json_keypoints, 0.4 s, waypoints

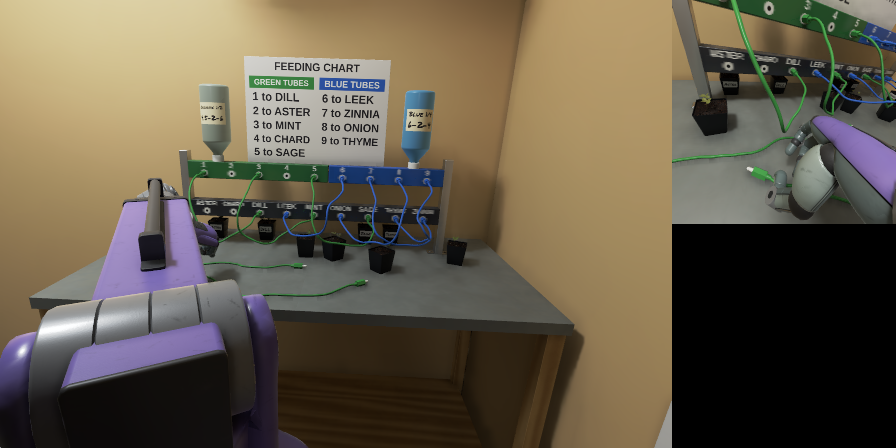R 512 449 56, 13 42 -90, 95 -31 0, 9, tips 18 28 104, 18 68 105, 6 36 87, -9 31 78, -19 32 70. Base. Camera -114 -226 402, 88 39 -28, 42 -91 3
{"arm": {"points": [496.4, 399.3, 163.4, 498.4, 453.9, 55.6, 526.4, 444.7, 55.5], "thumb": [17.6, 27.7, 104.2], "index": [17.5, 67.9, 105.0], "middle": [6.2, 36.2, 86.5], "ring": [-8.6, 31.1, 78.1], "little": [-18.5, 31.9, 70.1]}, "base": [0.0, 0.0, 0.000]}

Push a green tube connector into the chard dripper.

{"arm": {"points": [496.7, 405.7, 152.5, 501.0, 459.6, 44.4, 528.1, 450.2, 44.6], "index": [17.5, 68.0, 104.8], "middle": [6.2, 36.0, 86.5], "ring": [-8.7, 31.2, 77.2], "little": [-18.2, 32.2, 70.4]}, "base": [0.0, -0.4, 0.000]}
